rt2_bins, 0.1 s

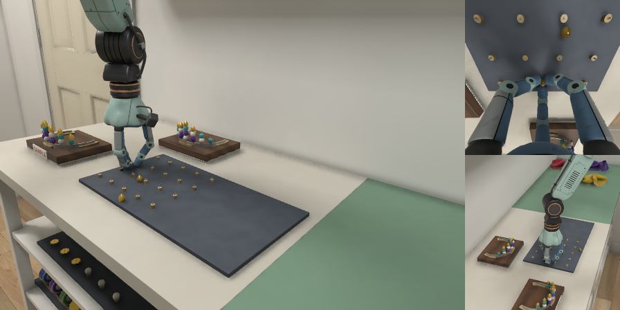R 439 197 24, 1 1 -100, -86 51 -1, 9, tips 0 -12 148, 12 7 147, -10 6 148. Base. Camera 57 -415 303, 72 60 -35, 65 -76 4

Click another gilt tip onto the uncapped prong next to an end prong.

0 128 128 128 128 128 128 255 128 129 128 127 127 128 129 128 127 128 128 128
